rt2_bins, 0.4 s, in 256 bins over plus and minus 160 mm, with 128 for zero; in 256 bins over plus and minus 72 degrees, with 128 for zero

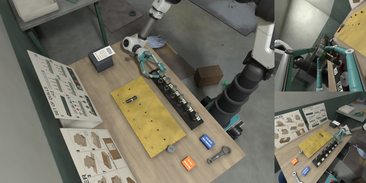R 346 -303 110, -3 100 7, 2 7 -100, 39, tips 0 -26 200, 25 11 199, -24 9 199. Base. Camera 765 130 946, -25 -43 -87, -82 57 -4

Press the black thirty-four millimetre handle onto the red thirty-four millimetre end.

0 128 126 138 128 128 128 200 128 130 128 125 127 128 129 128 128 128 128 128
